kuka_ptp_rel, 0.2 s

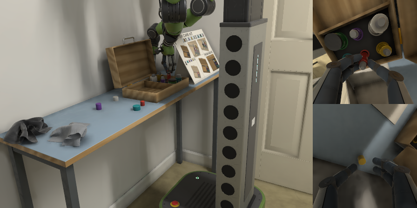R joints 5 8 66 -23 -52 -115, 526 -259 57, 0 24 -97, -56 81 20, 35, tips 0 -27 145, 12 26 146, -12 26 147. L joints -60 5 74 -27 -50 -133, 336 -149 86, -4 2 -100, 90 -43 -4, 10, tips 0 13 144, 12 -15 146, -12 -14 146. Torso joints 845. Base. Camera -477 1200 443, 53 -78 -33, -84 -54 -4

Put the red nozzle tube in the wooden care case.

R: GRIP(35.0)
L: PTP_REL {A1 0.01, A2 0.22, A3 -0.99, A4 -0.30, A5 0.69, A6 0.46}
L: GRIP(0.0)
